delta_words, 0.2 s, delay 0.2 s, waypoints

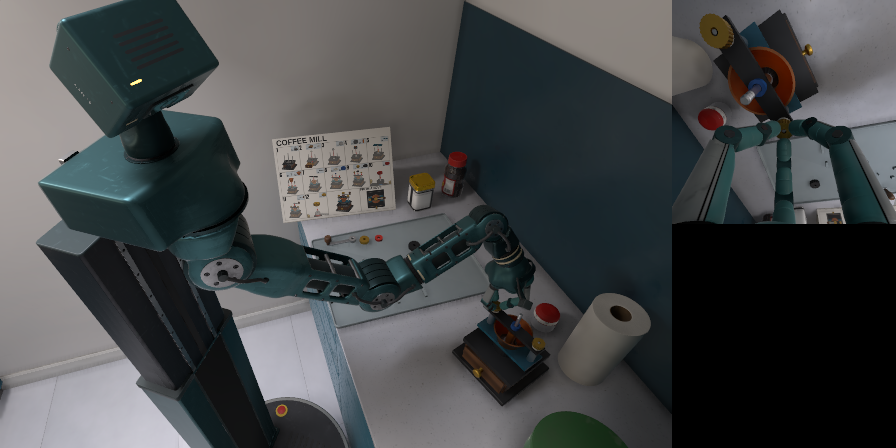R 352 800 567, 1 100 1, -88 1 48, 14, tips 0 -14 151, 13 8 151, -14 8 151. Base. Camera 991, -3 68 73, 100 4 0

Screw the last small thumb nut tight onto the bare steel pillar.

R down 13 near 1 cw 12 tipleft 1 close 14t500503499i495496498m506496498 B500500500
